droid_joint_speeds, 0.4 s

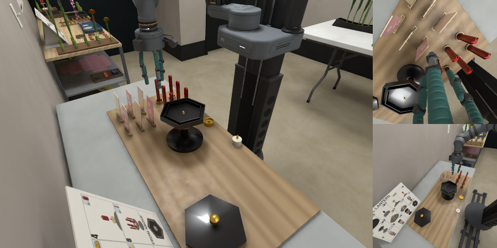R joints 81 -100 51 71 -18 68 7, 520 2 201, 0 0 -100, -11 -99 -1, 61. Torso joints 840. Base. Camera 809 723 594, -39 -67 -63, -85 53 -3

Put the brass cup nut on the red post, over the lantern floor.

[0.31, -0.63, -0.43, 0.93, 0.18, -0.59, -0.05, 0.51, 0.000, 0.000, 0.000, 0.000]
